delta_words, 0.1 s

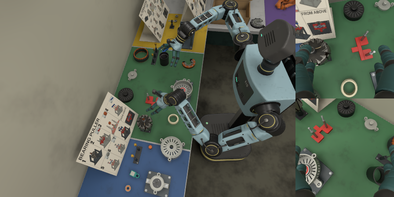R 9 962 811, -60 74 -29, -43 0 90, 112, tips 19 -80 123, 19 80 123, -19 80 122, -19 -80 122. L -75 983 494, -55 79 29, 46 0 89, 112, tips 19 66 131, 19 -65 131, -19 -66 131, -19 66 131. Base. Camera 1198, -11 88 47, 99 12 0

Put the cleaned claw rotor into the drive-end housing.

R right 0t500500500i500500500m500500500r500500500 L left 42 down 5 near 42 tipnear 1 ccw 7 tipright 1t500500500i500499500m500500500r500500500 B500500500
